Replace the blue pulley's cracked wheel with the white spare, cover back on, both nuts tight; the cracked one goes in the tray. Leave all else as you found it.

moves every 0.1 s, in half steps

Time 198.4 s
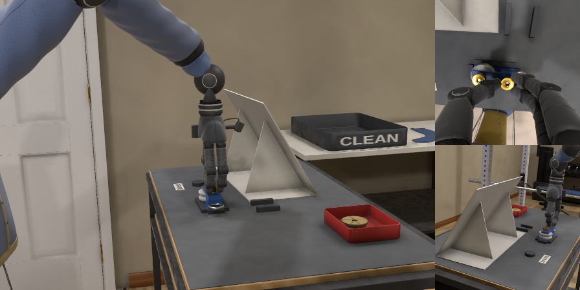C511 R499588597501600501512501401017t500476677i515516678m485516678e446467504

R498498504498598501500
R500498503498596501500
R500498503499596498500e521528491
R497498503499598498500
R497496503500598500500
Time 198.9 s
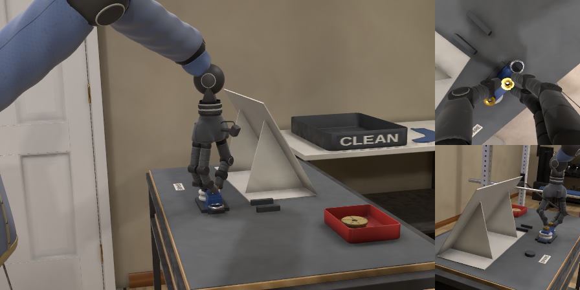C511 R499588597501600501428501430017t500476677i515516677m485516678e452475500

R500498503500598500500e519530492
R500498503500598500500
R497498503498596501500
R497498503500598500500e517528496
R500498503500598500500
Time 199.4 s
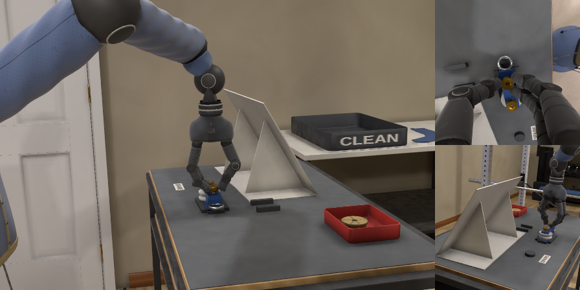C511 R500588597501600501401501515017t500476677i515516677m485516678e456482498

R498496501500598500500
R498498504498596501500e517526499
R498498501498596501500
R498496504500592500500e507514499
R498498501500588500500e495492504
